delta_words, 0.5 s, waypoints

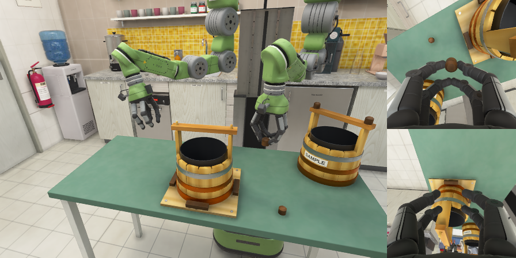R -176 327 758, 27 94 -20, 26 13 96, 40, tips 19 -28 146, 18 28 147, -18 28 146, -18 -28 146. L 231 338 632, -1 100 0, -76 0 65, 17, tips 19 16 146, 18 -17 146, -18 -5 141, -18 5 142. Base. Camera 1370, -2 43 90, 100 4 0

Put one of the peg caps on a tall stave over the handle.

R away 1 close 1t500501500i500500500m500500500r500500500 L left 75 up 78 away 40 cw 8 close 15t500481491i500529486m500515492r500485492 B500500500
